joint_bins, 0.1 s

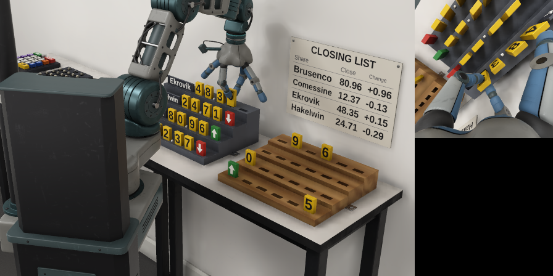R joints 9 20 26 84 -8 69 14, 612 -211 118, 3 4 -100, 82 -57 0, 7, tips 0 -14 158, 124 0 138, 0 13 159, -124 0 138. Torso joints 552. Base. Camera -1149 -449 764, 90 16 -41, 18 -98 1

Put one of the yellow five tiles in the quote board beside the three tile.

128 128 129 129 129 126 127 0 128 128 128 128 128 128 128 128 128 128 128 128 128 128 128 128
